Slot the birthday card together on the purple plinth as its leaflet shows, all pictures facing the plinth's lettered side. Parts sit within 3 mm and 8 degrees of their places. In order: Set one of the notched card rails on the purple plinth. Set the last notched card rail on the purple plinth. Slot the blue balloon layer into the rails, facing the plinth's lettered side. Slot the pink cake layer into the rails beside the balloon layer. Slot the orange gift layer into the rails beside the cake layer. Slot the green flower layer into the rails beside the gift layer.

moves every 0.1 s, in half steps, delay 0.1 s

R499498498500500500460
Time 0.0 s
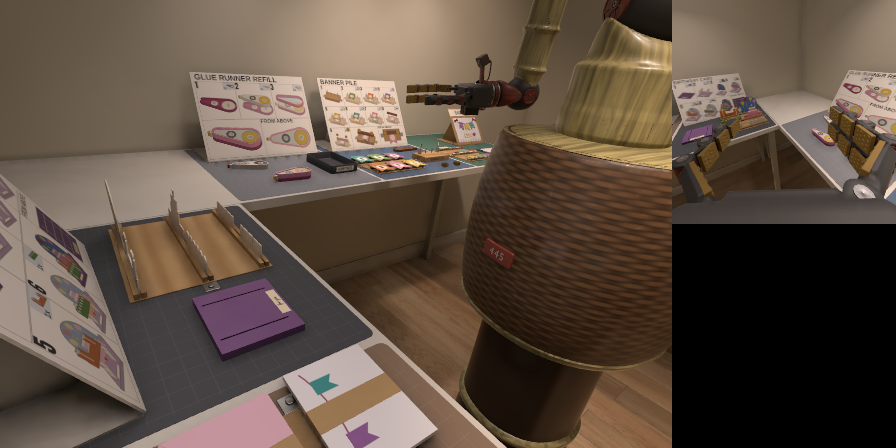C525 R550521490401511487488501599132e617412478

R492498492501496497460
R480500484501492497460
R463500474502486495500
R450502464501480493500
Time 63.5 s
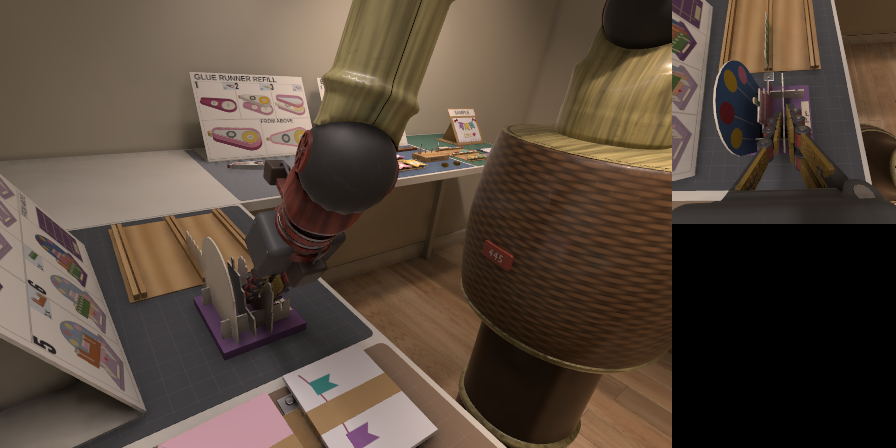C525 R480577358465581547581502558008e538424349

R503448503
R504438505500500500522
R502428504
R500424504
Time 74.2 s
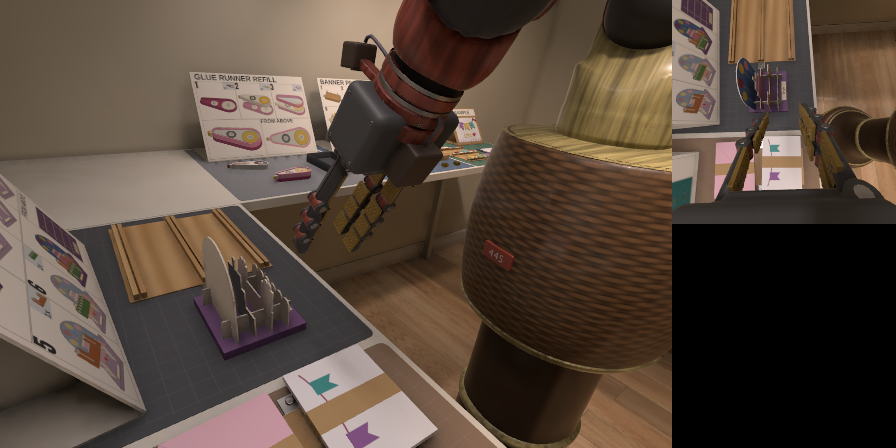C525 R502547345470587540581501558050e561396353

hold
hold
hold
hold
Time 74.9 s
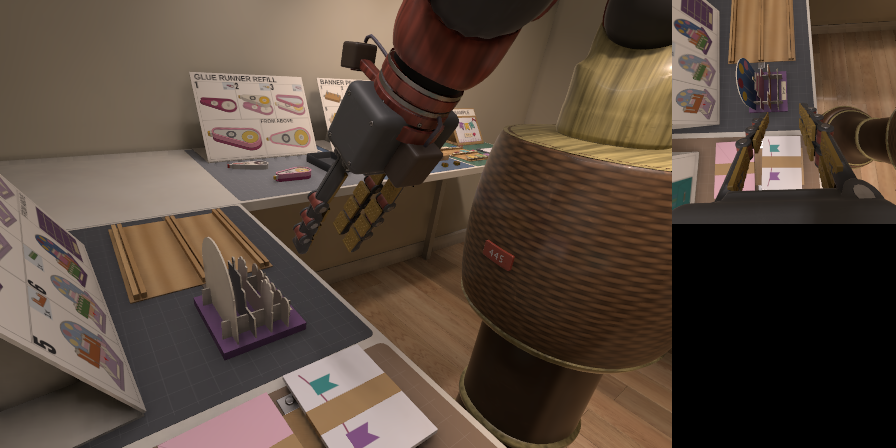C525 R502547345470587540581501558050e561396353

done
